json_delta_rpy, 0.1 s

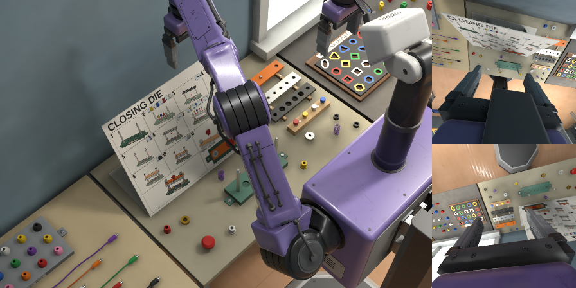R 357 -221 428, -1 0 -100, 4 100 0, 94. L 569 60 436, 0 0 -100, 0 -100 0, 94. Base. Camera -234 704 1496, 43 -39 -81, -69 -72 -2

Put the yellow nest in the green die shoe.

{"right": {"position": {"x": -1.7, "y": 6.9, "z": -26.2}, "rotation": {"roll": 0.3, "pitch": 0.8, "yaw": -3.1}}}
